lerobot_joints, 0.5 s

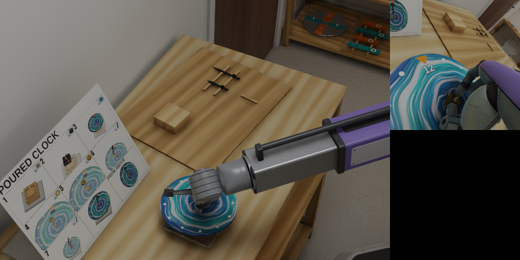R joints -31 82 178 -35 -94 111, 647 233 70, 1 1 -100, 20 -98 0, 1, tips 20 32 104, 18 62 104, 6 33 74, -8 29 67, -17 31 60. Torso joints 664. Base. Camera 390 1247 1369, 18 -69 -70, -96 -27 1
{"j1.pos": -31.1, "j2.pos": 81.9, "j3.pos": 177.6, "j4.pos": -34.6, "j5.pos": -94.4, "j6.pos": 111.1, "grip.pos": 1, "thumb_x.pos": 19.6, "thumb_y.pos": 31.6, "thumb_z.pos": 104.2, "index_x.pos": 18.4, "index_y.pos": 62.2, "index_z.pos": 103.9, "middle_x.pos": 6.5, "middle_y.pos": 32.8, "middle_z.pos": 74.3, "ring_x.pos": -7.8, "ring_y.pos": 28.9, "ring_z.pos": 67.2, "little_x.pos": -16.9, "little_y.pos": 30.7, "little_z.pos": 59.5, "t1.pos": 664.0, "forward.pos": 0.0, "left.pos": 0.0, "turn_left.pos": 0.0}

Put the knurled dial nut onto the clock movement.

{"j1.pos": -28.8, "j2.pos": 82.6, "j3.pos": 236.6, "j4.pos": -24.4, "j5.pos": -110.8, "j6.pos": 137.5, "grip.pos": 0, "thumb_x.pos": 18.9, "thumb_y.pos": 35.0, "thumb_z.pos": 102.5, "index_x.pos": 18.8, "index_y.pos": 59.1, "index_z.pos": 102.6, "middle_x.pos": 6.4, "middle_y.pos": 32.9, "middle_z.pos": 75.1, "ring_x.pos": -8.1, "ring_y.pos": 29.0, "ring_z.pos": 65.4, "little_x.pos": -16.7, "little_y.pos": 30.9, "little_z.pos": 61.0, "t1.pos": 664.0, "forward.pos": 0.1, "left.pos": 0.2, "turn_left.pos": 0.0}
